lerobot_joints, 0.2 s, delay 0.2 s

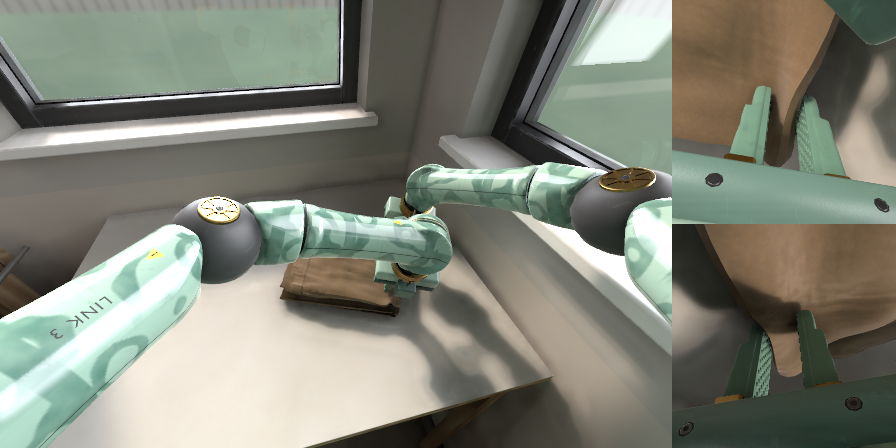R joints 93 17 -122 55 117 -52 -119, 646 -159 51, 30 13 -94, 15 97 18, 21. L joints 87 -16 -110 61 99 -83 99, 476 -128 53, 28 3 -96, -15 -99 -7, 21. Torso joints 411. Base. Head 0 42. Camera 127 0 555, 74 0 -67, 0 -100 0
{"right_j1.pos": 92.7, "right_j2.pos": 17.2, "right_j3.pos": -121.5, "right_j4.pos": 55.4, "right_j5.pos": 116.9, "right_j6.pos": -51.9, "right_j7.pos": -118.6, "right_grip.pos": 19, "left_j1.pos": 86.7, "left_j2.pos": -16.3, "left_j3.pos": -109.8, "left_j4.pos": 61.4, "left_j5.pos": 98.8, "left_j6.pos": -83.1, "left_j7.pos": 98.8, "left_grip.pos": 19, "t1.pos": 411.0, "forward.pos": 0.0, "left.pos": 0.0, "turn_left.pos": 0.0, "pan.pos": -0.1, "tilt.pos": 42.0}

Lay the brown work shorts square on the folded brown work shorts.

{"right_j1.pos": 93.3, "right_j2.pos": 16.8, "right_j3.pos": -122.4, "right_j4.pos": 54.9, "right_j5.pos": 116.7, "right_j6.pos": -54.3, "right_j7.pos": -117.8, "right_grip.pos": 29, "left_j1.pos": 86.2, "left_j2.pos": -16.0, "left_j3.pos": -108.5, "left_j4.pos": 61.0, "left_j5.pos": 98.0, "left_j6.pos": -81.0, "left_j7.pos": 98.1, "left_grip.pos": 29, "t1.pos": 411.1, "forward.pos": 0.0, "left.pos": 0.0, "turn_left.pos": 0.0, "pan.pos": -0.1, "tilt.pos": 42.0}
